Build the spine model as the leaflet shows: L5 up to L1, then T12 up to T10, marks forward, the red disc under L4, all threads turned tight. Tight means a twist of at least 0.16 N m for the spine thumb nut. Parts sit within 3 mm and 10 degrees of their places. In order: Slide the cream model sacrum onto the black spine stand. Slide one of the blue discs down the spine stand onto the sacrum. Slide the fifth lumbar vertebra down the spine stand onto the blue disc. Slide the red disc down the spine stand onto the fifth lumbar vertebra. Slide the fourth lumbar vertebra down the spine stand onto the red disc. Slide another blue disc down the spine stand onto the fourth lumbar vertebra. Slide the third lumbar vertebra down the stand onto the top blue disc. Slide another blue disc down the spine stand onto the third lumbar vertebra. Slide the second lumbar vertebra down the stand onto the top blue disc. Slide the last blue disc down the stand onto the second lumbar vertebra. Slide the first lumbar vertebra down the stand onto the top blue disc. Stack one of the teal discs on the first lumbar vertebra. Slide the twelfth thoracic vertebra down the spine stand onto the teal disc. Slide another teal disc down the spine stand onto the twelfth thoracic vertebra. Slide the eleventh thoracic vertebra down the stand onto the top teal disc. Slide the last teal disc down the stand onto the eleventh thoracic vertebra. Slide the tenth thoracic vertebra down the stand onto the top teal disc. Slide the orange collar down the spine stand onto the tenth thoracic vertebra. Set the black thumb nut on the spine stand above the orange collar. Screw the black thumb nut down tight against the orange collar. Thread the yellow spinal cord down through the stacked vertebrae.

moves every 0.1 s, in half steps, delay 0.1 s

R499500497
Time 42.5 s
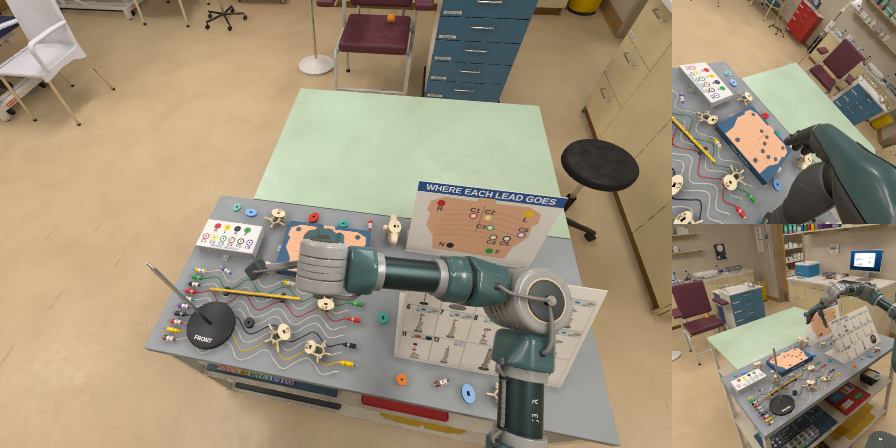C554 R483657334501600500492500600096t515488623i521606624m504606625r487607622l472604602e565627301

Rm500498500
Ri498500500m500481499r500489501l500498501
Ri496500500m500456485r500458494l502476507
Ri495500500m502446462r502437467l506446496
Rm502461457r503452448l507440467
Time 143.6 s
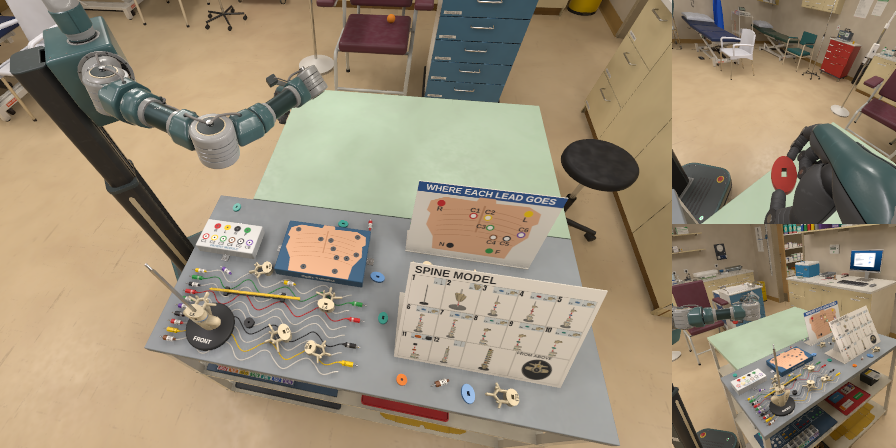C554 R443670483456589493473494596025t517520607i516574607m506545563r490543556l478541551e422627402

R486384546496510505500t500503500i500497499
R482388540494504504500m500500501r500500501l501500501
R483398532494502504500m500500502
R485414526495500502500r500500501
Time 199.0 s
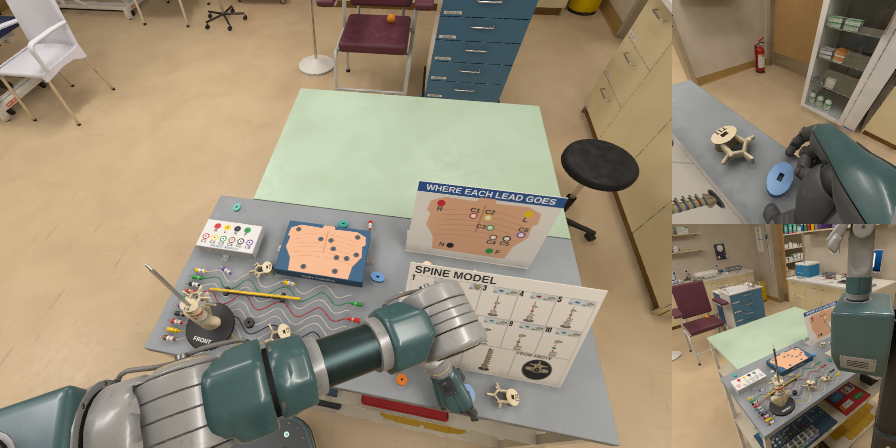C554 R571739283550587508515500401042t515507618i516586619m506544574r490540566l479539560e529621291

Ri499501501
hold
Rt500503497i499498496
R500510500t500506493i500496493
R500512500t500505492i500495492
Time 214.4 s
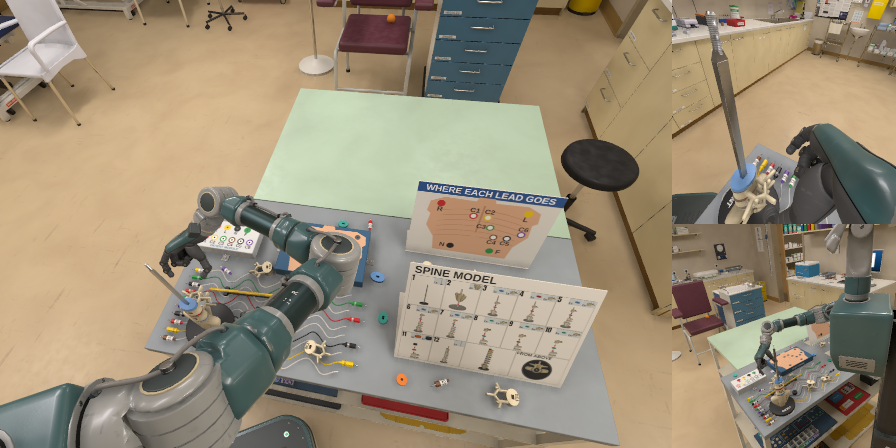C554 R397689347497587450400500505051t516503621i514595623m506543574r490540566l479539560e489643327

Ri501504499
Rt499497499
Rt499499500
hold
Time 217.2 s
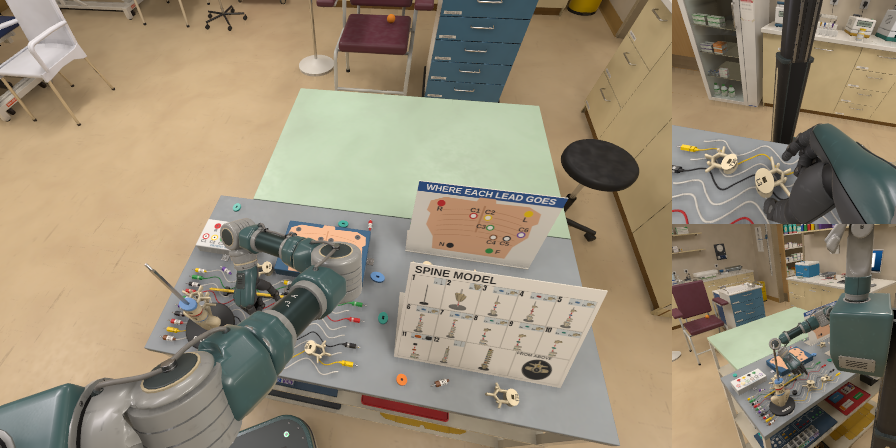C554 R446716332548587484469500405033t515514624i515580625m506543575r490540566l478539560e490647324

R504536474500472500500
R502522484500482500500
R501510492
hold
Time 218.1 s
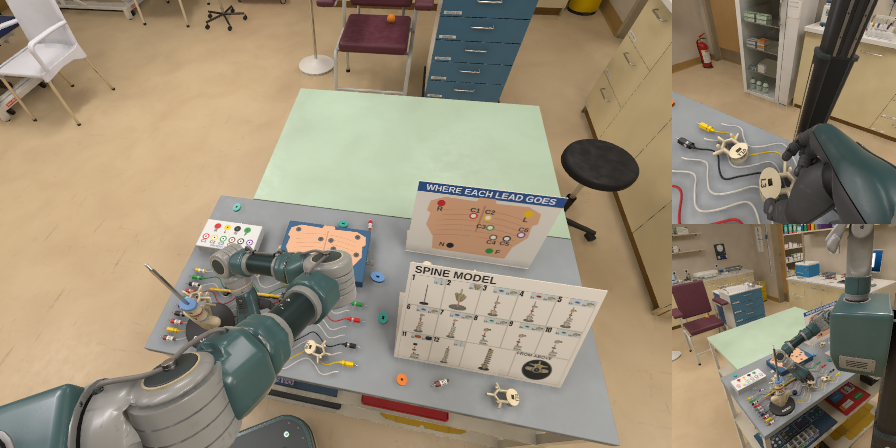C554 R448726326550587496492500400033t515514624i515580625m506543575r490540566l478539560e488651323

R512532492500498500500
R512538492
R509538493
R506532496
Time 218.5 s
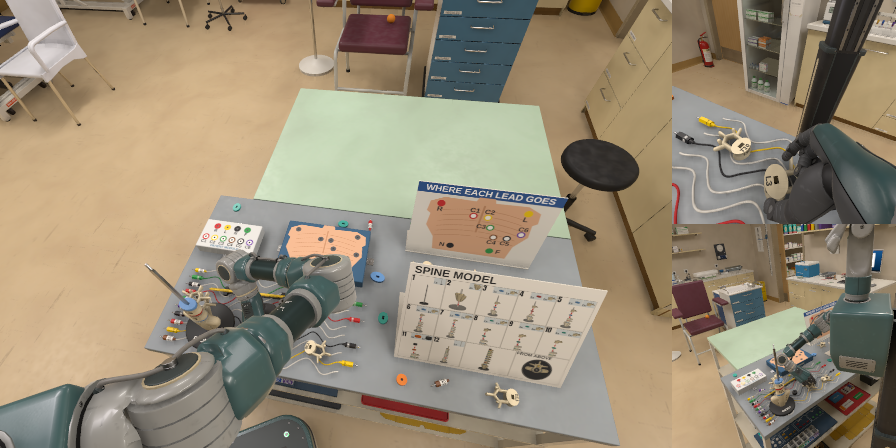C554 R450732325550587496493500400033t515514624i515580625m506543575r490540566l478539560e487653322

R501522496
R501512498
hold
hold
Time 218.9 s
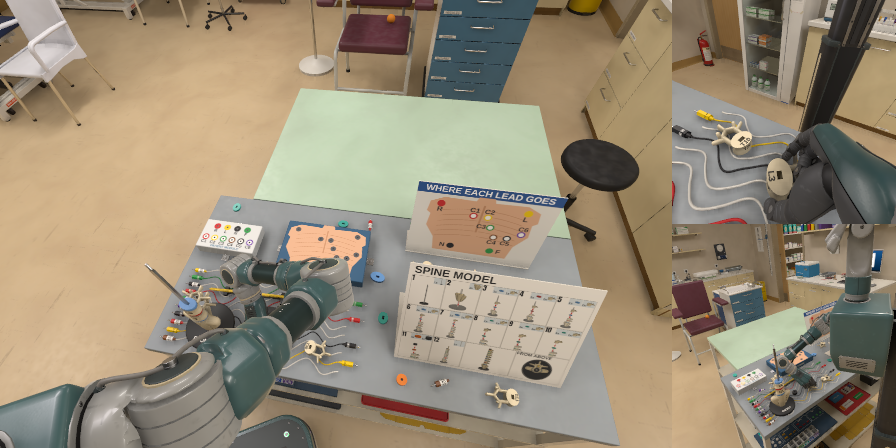C554 R451737325550587496493500400033t515514624i515580625m506543575r490540566l478539560e486655321

hold
Rt500505500i500496500
Ri500495500
R499500497t500505500i500495500
Rt500504500i500495500
Rt500504500i500495500
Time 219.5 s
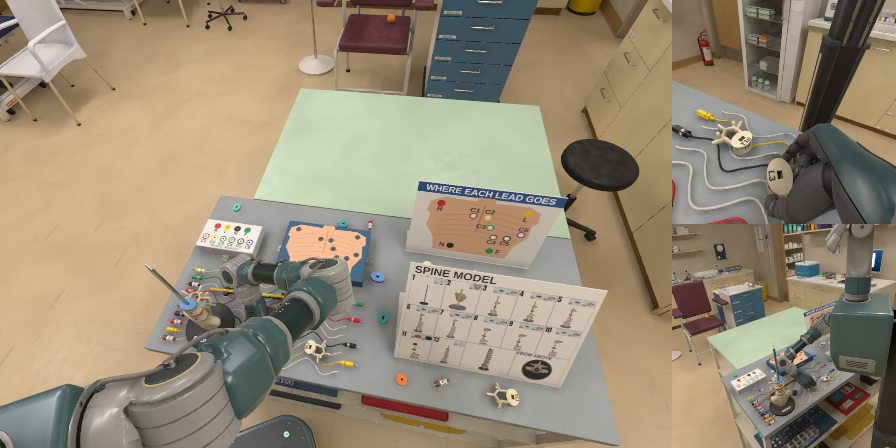C554 R451737325550587496493500400026t515518625i515576625m506543575r490540566l478539560e486655321

Rt500502500i500497500l501500499
Rt501510498i501490498m500500498r500501498l501500498
Rt501519496i502482496m500500497r500500497l501500497
R499496497t501521495i502479495m500500497r500500497
R499490497t502522494i503478494m500500497r500500497l501500497
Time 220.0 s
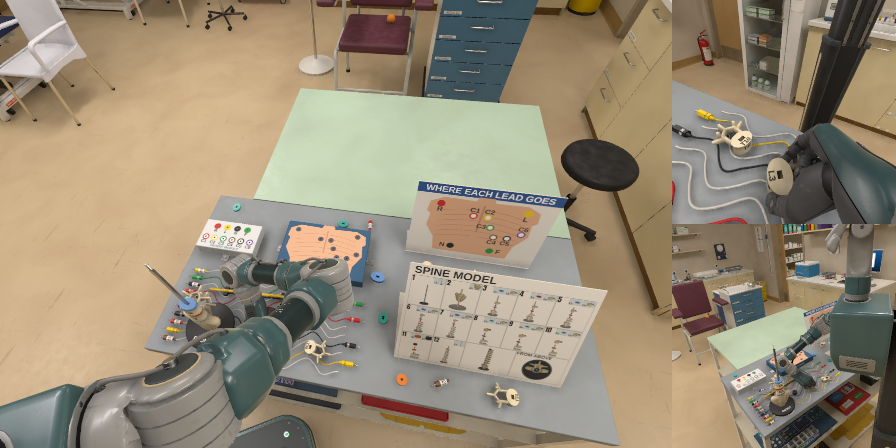C554 R451737325550587496493500400023t515520624i515573625m506543573r490540565l479539558e486655321

R499482497m500500497r500500497
R498480499t502522495m500500497r500500497l500500498
R500482500t502521495i502478494m500500497r500500497l500500498
hold
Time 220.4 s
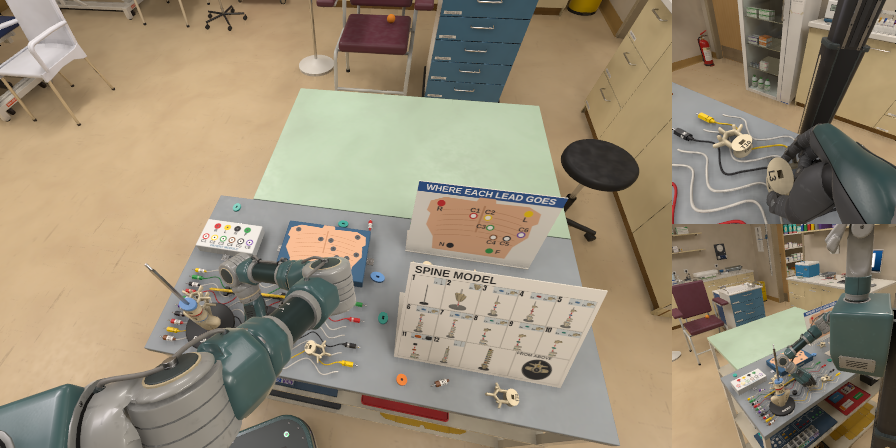C554 R451734325550587496493500400022t515521624i516573625m506543569r490540561l479539555e487654322

R499496497m500500497r500501497l500501498
hold
Rt503522495m500500497l500501498
R497496497m500501498r499501499
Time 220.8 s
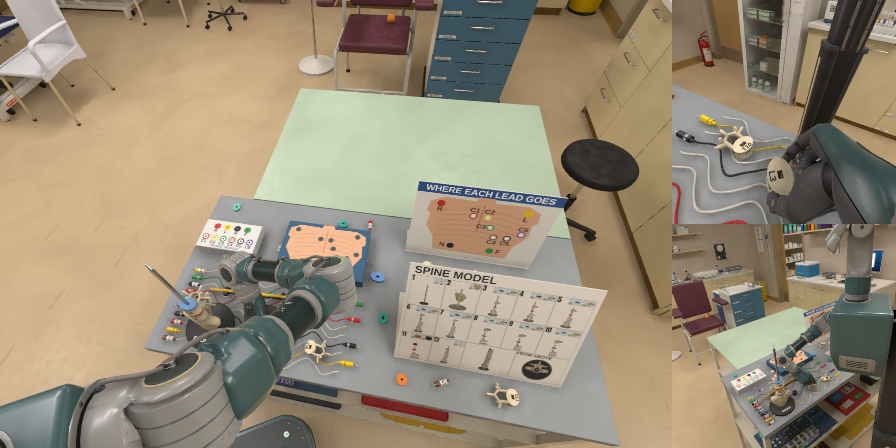C554 R451733325550587496493500400022t514521624i515573625m506543565r490541558l479540552e488654322

R499488497
R498476499
R498462499500502500500m500501499r500501499l500501499
R496444499500508500500
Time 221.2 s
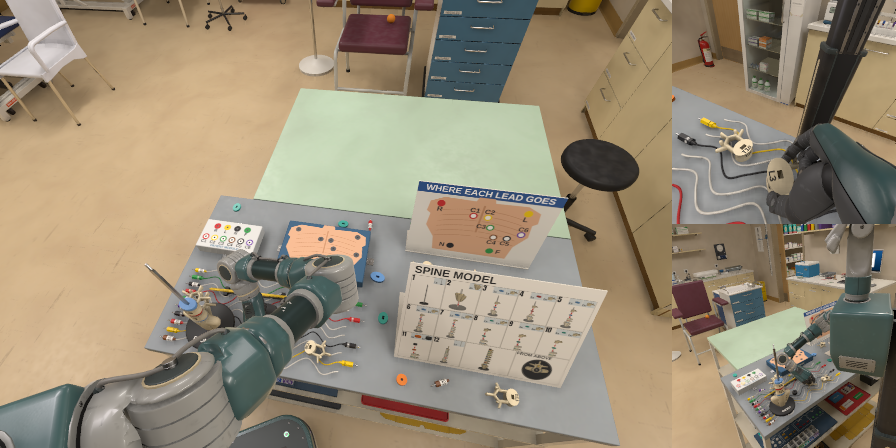C554 R451730325549587496493500400022t515521624i515573625m506544563r490541557l478541551e488653322

R496422500500516500500e527464507
R490404503500528500500
R486390507500540500500
R482382508498552499500
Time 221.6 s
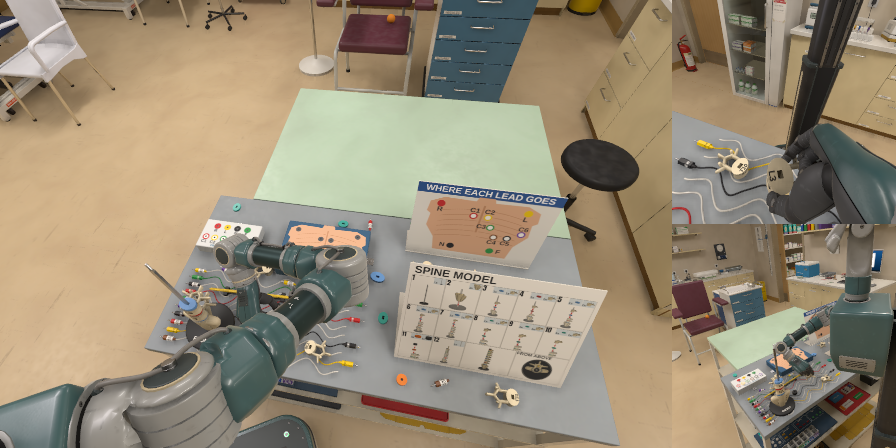C554 R449713325548587490479500402023t515521624i515573625m506545563r490542556l478542551e494646323

R479372509498562499500
R478368511498568499500
R478366511498570499500e552438482
R479366509498572499500
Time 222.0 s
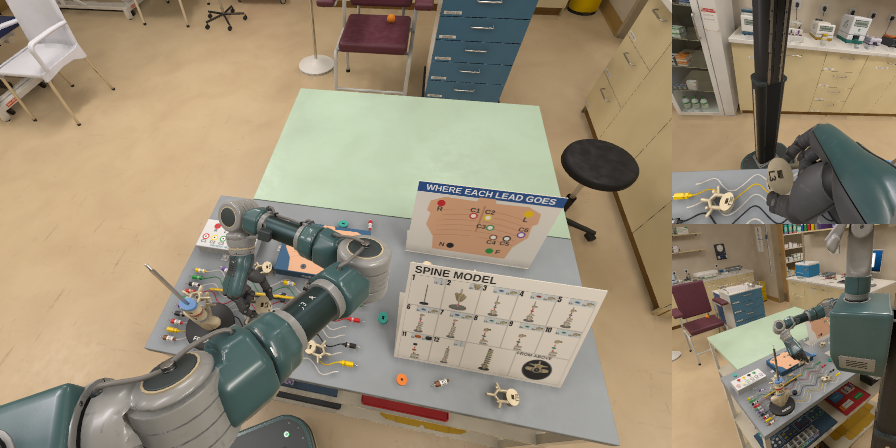C554 R445688327540587470440500420023t515521624i515573625m506545563r490542556l478542551e503636321

R477366508498572499500
R477368508497572501500
R477370508499570502500
R473376508500570500500
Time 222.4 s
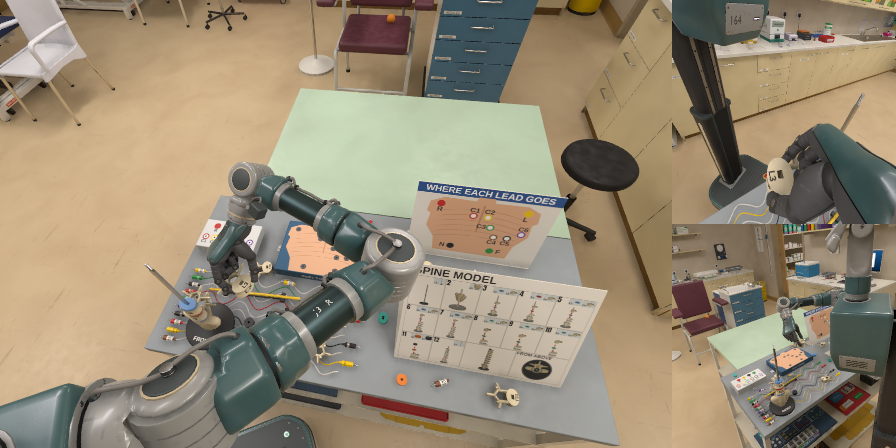C554 R440661329520587454409500460023t515521624i515573625m506545563r490542556l478542551e513624315

R459392510498570499500
R442412515497572501500
R425436521499572502500
R408458525499570502500
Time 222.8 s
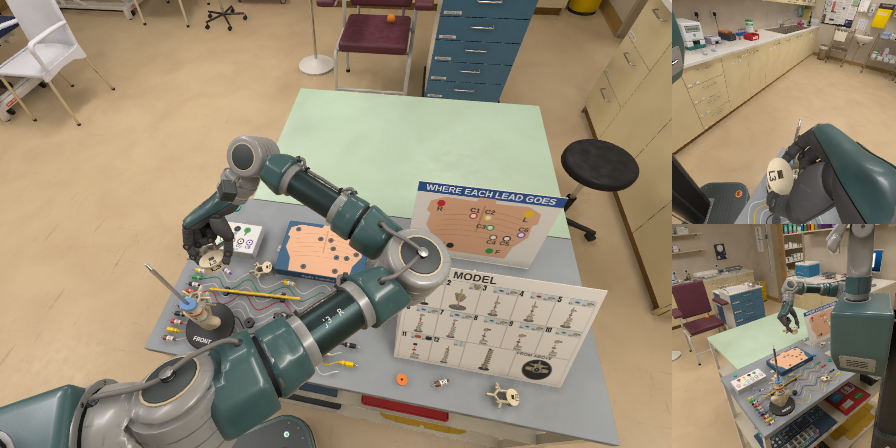C554 R430640332496587450400500509023t515521624i515573625m506545563r490542556l478542551e520616310

R394478528499568502500e481498527
R392492528499564502500e472502536
R404498524500554500500
R422500516500542500500t504522495r500501500
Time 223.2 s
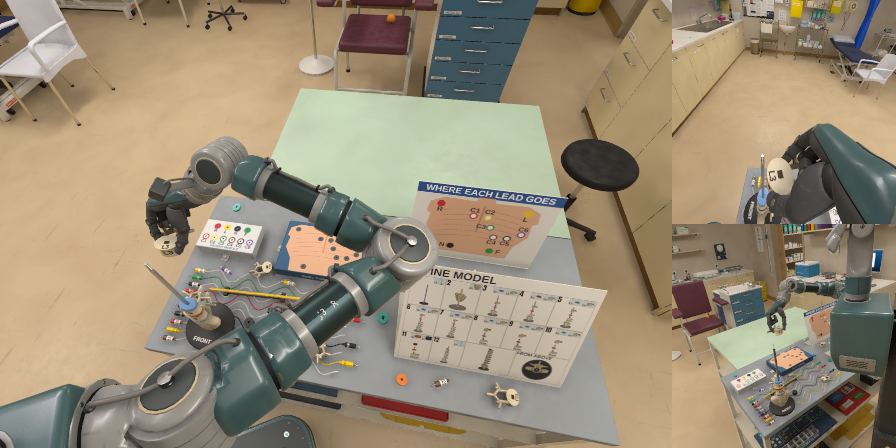C554 R409636338474586457415500552023t515521624i515573625m506545563r490542556l478542551e516615315

R446500511500530500500
R465500506502520501500
R484500502502510501500
hold
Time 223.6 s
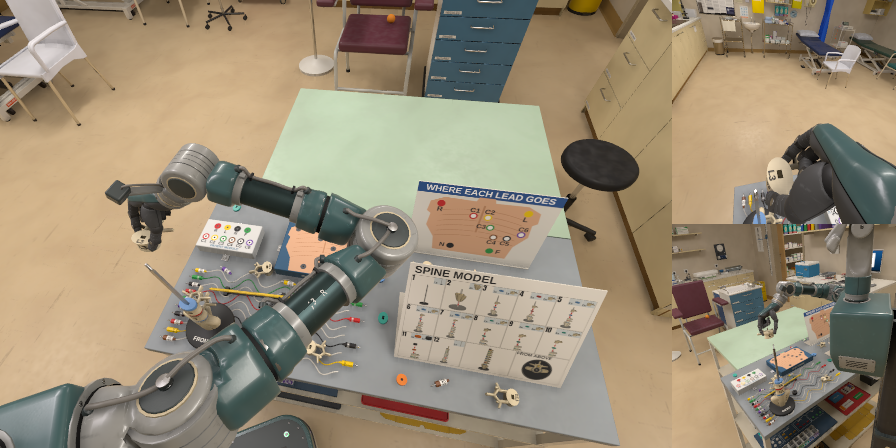C554 R398636341466587463426500567023t516521624i515573625m506545563r490543556l478542551e510616321

hold
R497502490
R496504483
R493508474
R491510468
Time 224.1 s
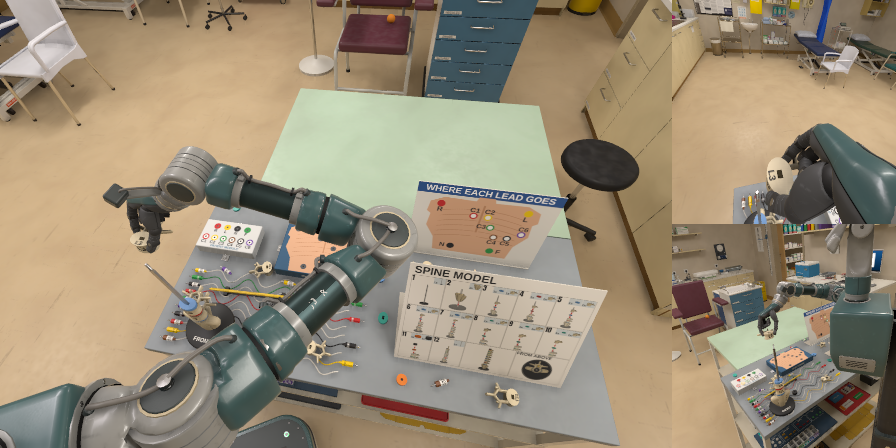C554 R398637340466587463426500568023t516521624i515573625m506545563r490543556l478542551e510616321

R490512466500498500500
R492512471
R495510481
R496506488t501522495
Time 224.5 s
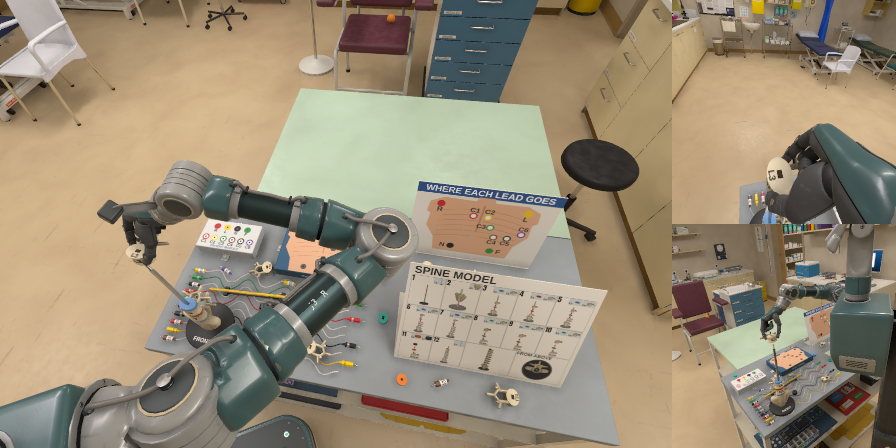C554 R397639334466586463426500567023t516521624i515573625m506545563r490543556l478542551e510617321

hold
hold
hold
R499502497
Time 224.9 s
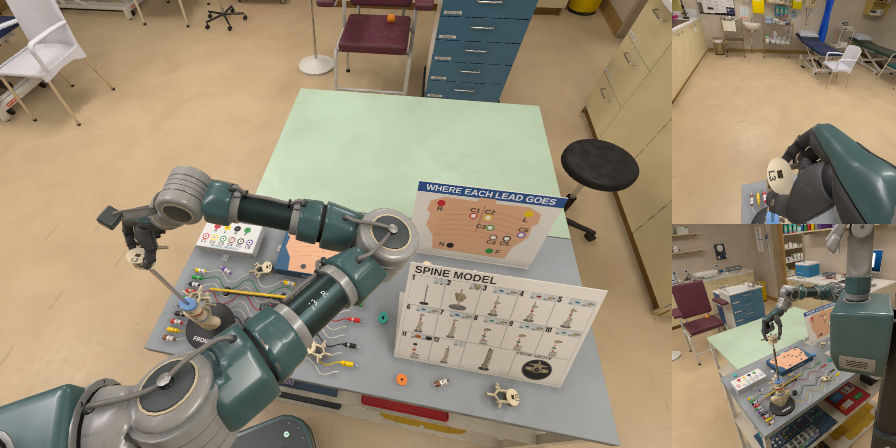C554 R397640333466586463426500567023t515521624i515573625m506545563r490543556l478542551e510617321

R499506497
R499508497
R497510497
R497512497
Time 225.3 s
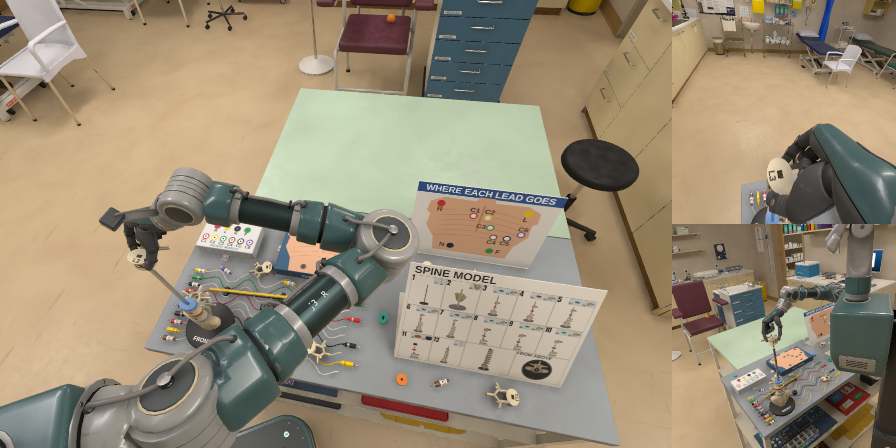C554 R397641333466586463426500567023t515521624i515573625m506545563r490543556l478542551e511618320

R497512497
R499508497
hold
hold
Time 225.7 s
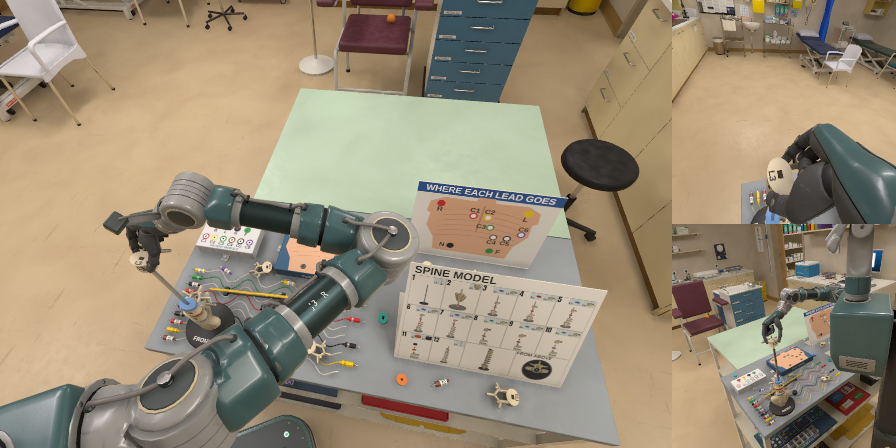C554 R397643333466586463426500567023t515521624i515573625m506545563r490543556l478542551e511619320

hold
R497506497
R497514497
R499528497
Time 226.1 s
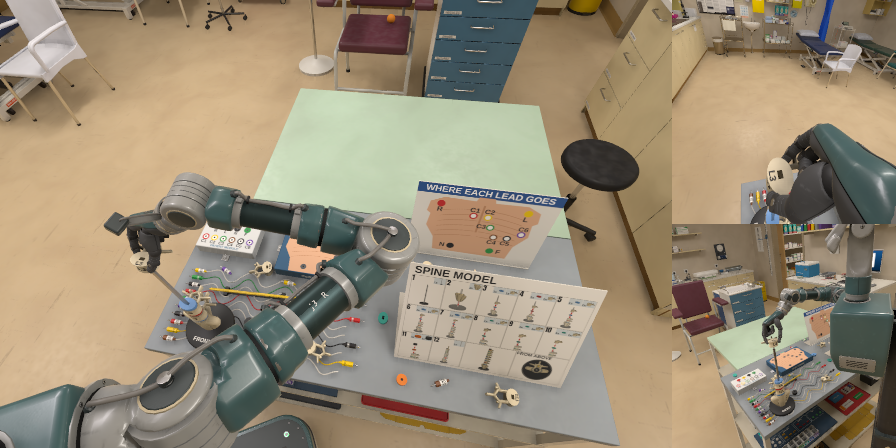C554 R397644333466586463426500567023t515521624i515573625m506545563r490543556l478542551e511619320

R499540497
R499562497
R498580499
R500602500501500498500e505526487
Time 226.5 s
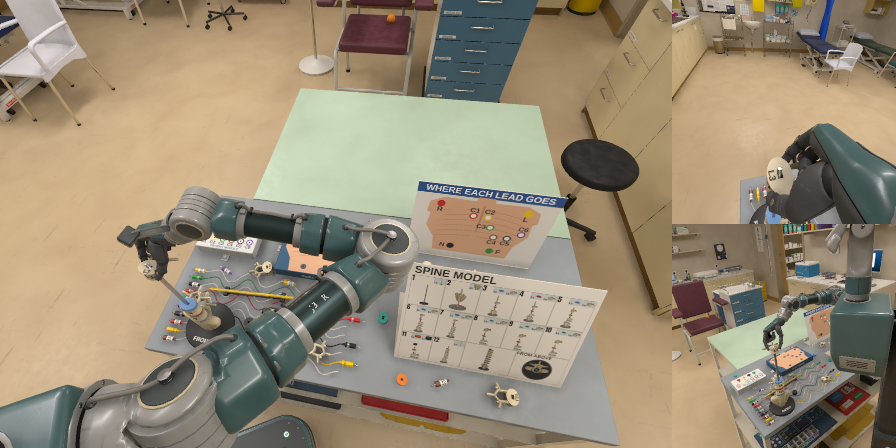C554 R396654333466586463426500567023t516521624i516573625m506545563r490543556l478542551e511621319

R500616500e500528489
R498624499
R500622500
R500606500
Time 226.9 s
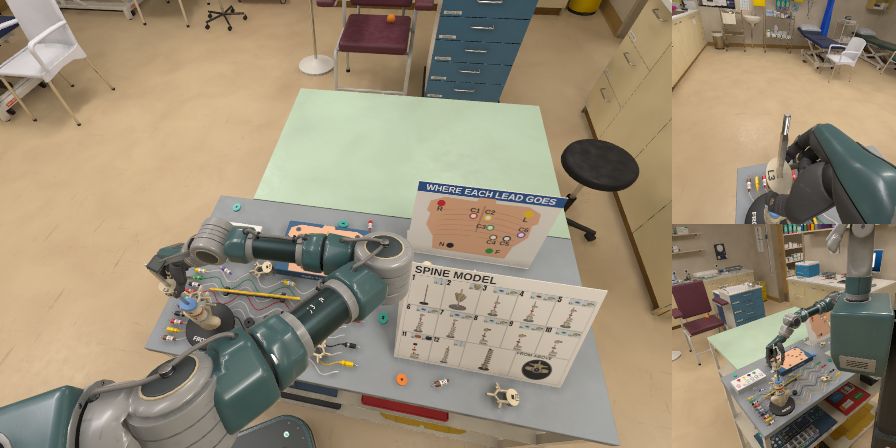C554 R396677332467586462425500567023t516521625i516573625m506545563r490543556l478542551e511628317

R500586500
R500556500
R500530500
hold
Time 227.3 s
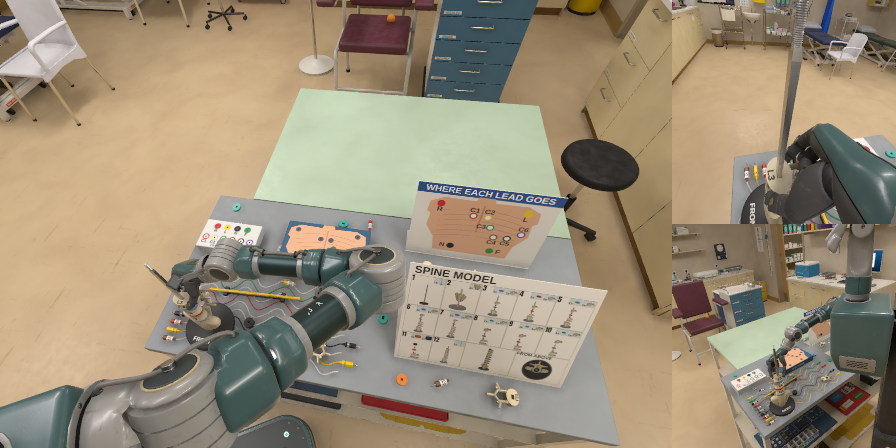C554 R397693332467586462425500567023t517521625i516572625m506545563r490543556l478542551e509635315

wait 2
R498498499t499511498i501489498
Rt500499500i500499500
R498496499i500501500
Rt500499500i500502500
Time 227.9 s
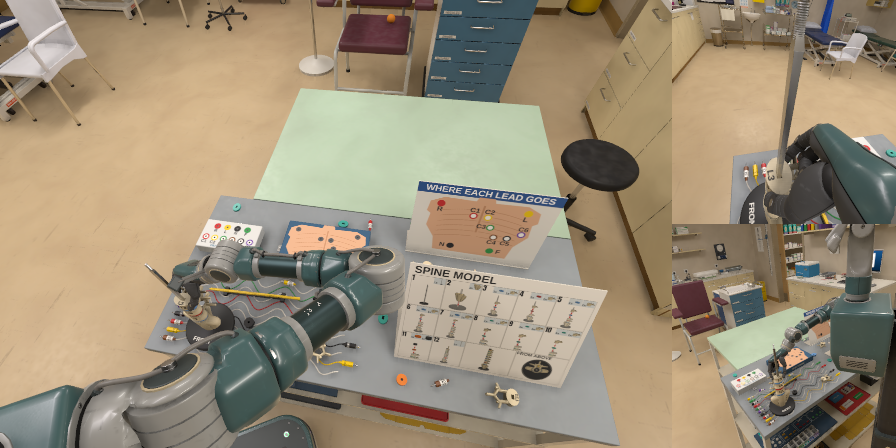C554 R397693333467587463426500567025t517519625i516573625m506545563r490543556l478542551e509636315

R499490497t500499500i500502500
R499482497t500498500i500503500
R504472501t499494500i500505500m500499504r500499502l500499503
R510464508t499495500m500498507r500498506
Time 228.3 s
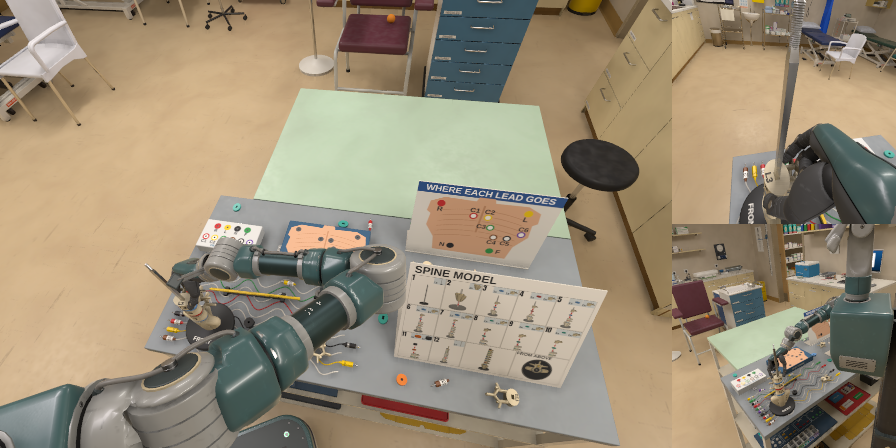C554 R397691333467587463426500567029t517517625i515576625m506545563r490543556l478542551e510635315

R520460521t499497500m500498507r500499505l501498506
R530458532t499500500m500500506l501499503
R534464538m500500505r500500502
R535472536r500500502l500500502
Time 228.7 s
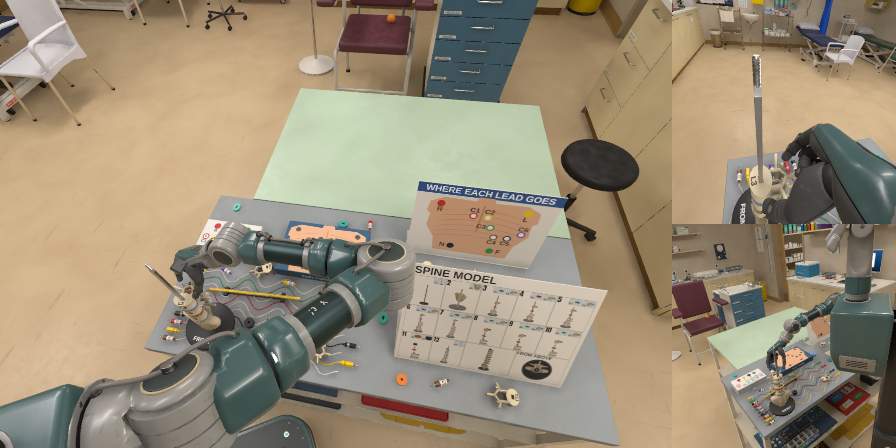C554 R402683338467587463426500567033t516513625i515580625m506543572r490541562l479539556e512630315

R527482528r500500502
R516488519r500500502
R506494507r500500502l500500502
R502498501
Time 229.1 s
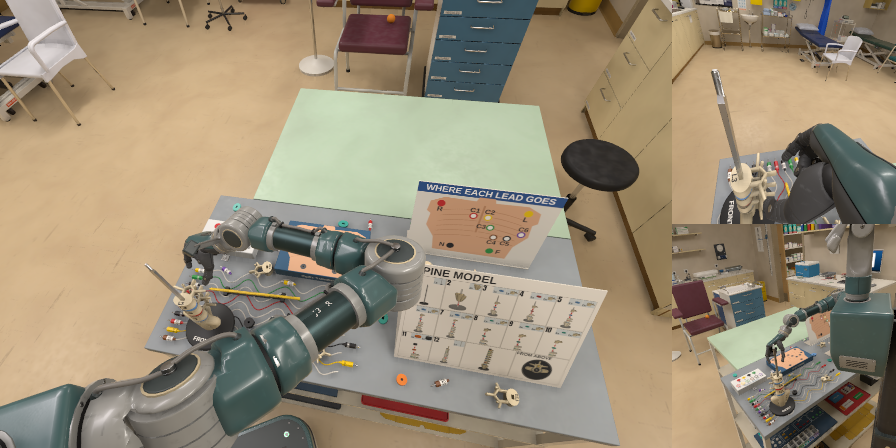C554 R407680344467587463426500567033t516513625i515580625m506543574r490541564l478539558e515626313

Rr500499501
Rr500499501
hold
Rt499497500i499504501
Rt499490501i499512501
Rt500481500i500520499
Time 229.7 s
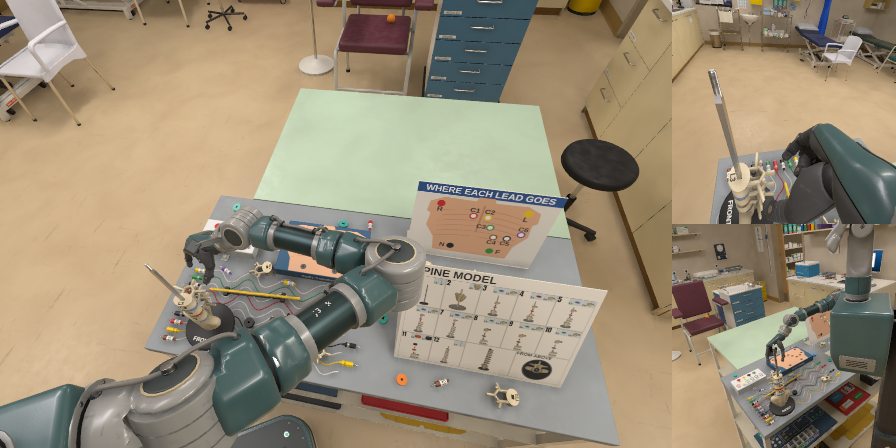C554 R407680344467587463426500567036t515512625i515583626m506543574r490540566l478539559e515626313

Rt500479498i500520497
Rt500485497
Rt500493498i500505499
R497498497
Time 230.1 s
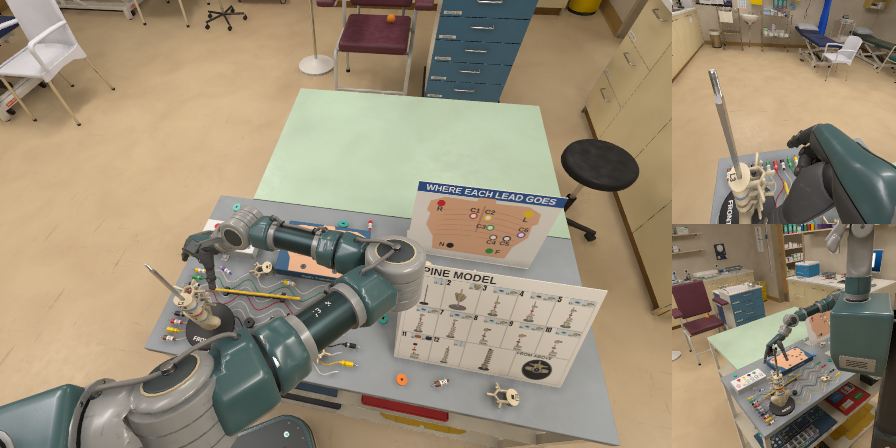C554 R407680344467587463426500567070t515489623i515605624m506543574r490540566l478539559e515626313

hold
R499500497t500507501i500498501
R507504503503504499500t500513502i500492502
R519510512503508499500t500514500i500488502
R536516523503516497500t500512494i500489500
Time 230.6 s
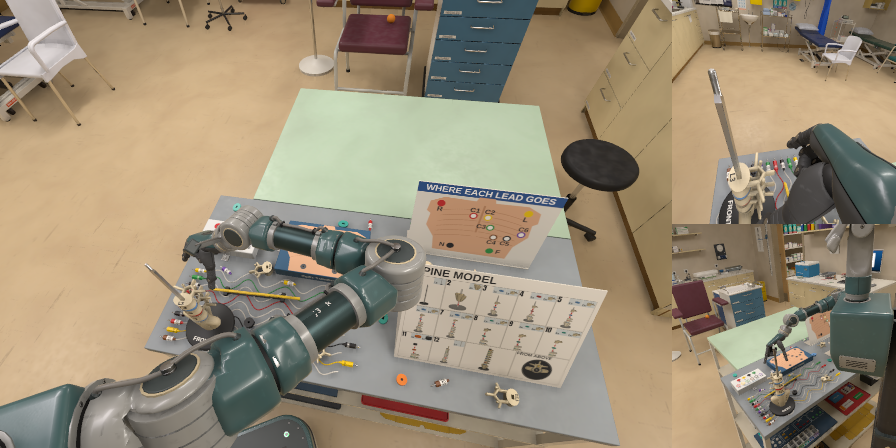C554 R408680345467587463426500567062t515495624i515601625m506543574r490540566l478539559e515625313

R551524534505522493500t500511489
R570534545506528491500t501511484i500498497
R581540556508532490500t500506490i500495490
R590544564509536489500t500505493i501489482
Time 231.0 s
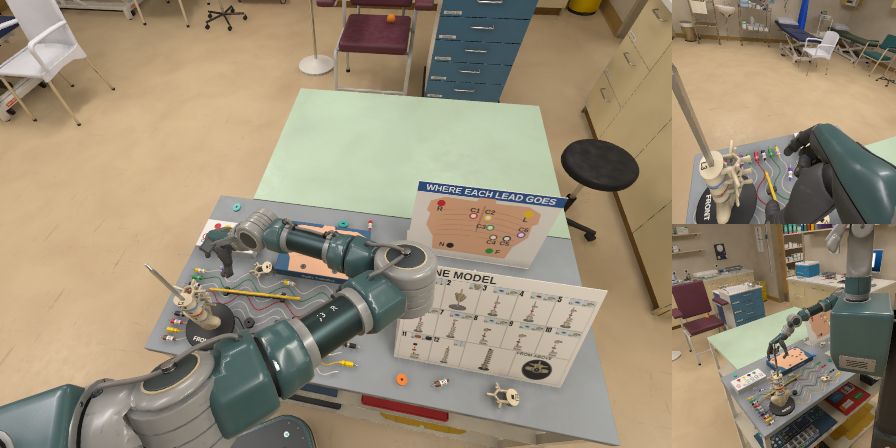C554 R418685352465589471436500577039t516512614i515589625m506543574r490540566l478539559e519623308

R594546566507538488500t500503497i501490485
R596548567507540488500i500501503
R594548566505540487500t500507498i500497502m500500498r500500498l501500498
R594546561506540485500t500501500i500501499m500501500r499500500l501500500
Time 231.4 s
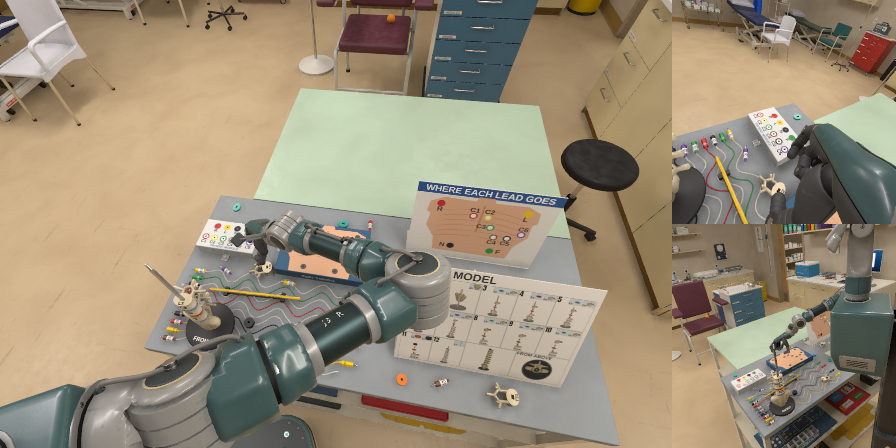C554 R437695367466593485459500591029t516517607i515579612m506543574r490540566l478539559e523621304

R598546552504538484500t500503500i500495495m500500499r500500499l501500500e501500498
R600548536503538486500t501506499i501493496m500500497r500500497l500500498
R604546520503540486500t501510498i502489496
R605550497502540486500t501507498i502491495m500500497r500500497l501500497
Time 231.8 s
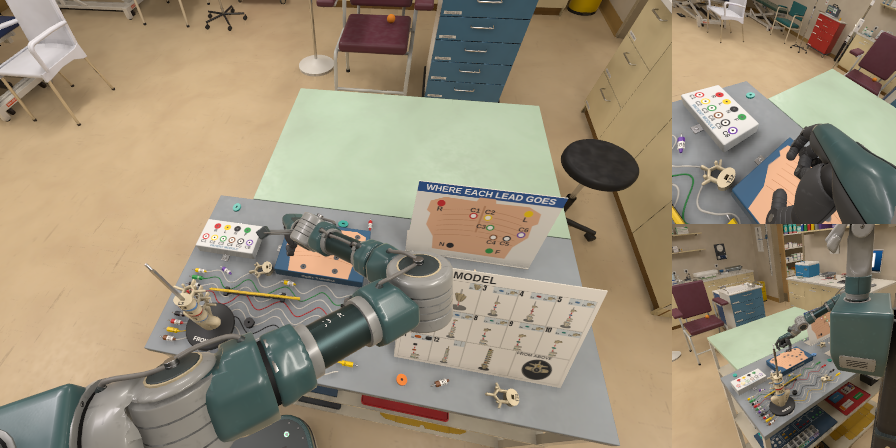C554 R457705379473596496485500599022t516522606i516574610m506543572r490540564l479539558e523621302

R608548483500540485500t499492501i499506499m500500504r500500502l500500502
R609548471498540484500t499489502r500501503l500499502
R611548465498540484500l500500502
R611548460497540486500r500500502l500500502
